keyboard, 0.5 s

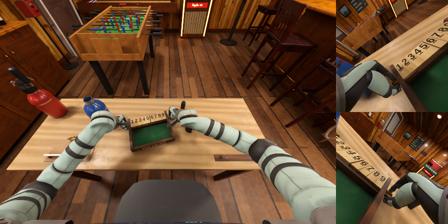R 15 547 374, -20 97 14, -27 -19 95, 4, tips 13 27 104, 13 50 105, 6 38 52. L -229 545 306, 18 98 -7, 27 -12 -96, 6, tips 13 -25 104, 13 -51 106, 6 -37 57. Base. Head 0 46. Camera 582, 0 80 60, 100 0 0

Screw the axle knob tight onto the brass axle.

R> a2 f1 w3 k40 l11 x3 L> s2 i30 j8 x6 thumb 0 -7 -3 index 1 6 -3 middle 0 0 -2
